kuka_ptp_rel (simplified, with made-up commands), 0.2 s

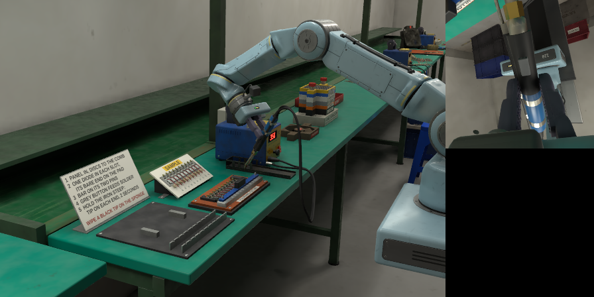R joints 13 61 1 61 -46 135 -43, 577 -101 154, -70 24 -67, -34 -94 1, 20. Torso joints 496. Base. Camera -7 1282 546, 43 -86 -28, -89 -45 1

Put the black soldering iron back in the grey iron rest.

PTP_REL {A1 0.08, A2 -0.16, A3 -0.01, A4 0.20, A5 0.52, A6 -1.09, A7 0.35}
GRIP(0.0)
